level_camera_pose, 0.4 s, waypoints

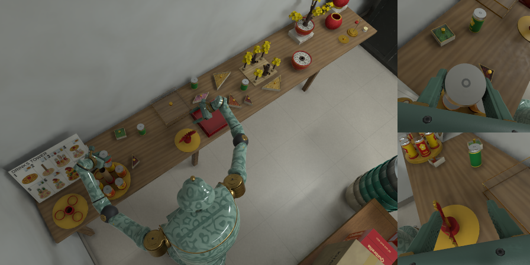R 27 1748 920, -81 54 -23, -27 1 96, 70. L -500 1708 633, 31 73 60, 89 -1 -45, 52. Base. Camera 1942, 3 91 42, 100 -4 0
R507937480419554477473501596070 L375927408531573560589499455052 B500500500

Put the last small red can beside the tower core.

L357937401522574564595500468044
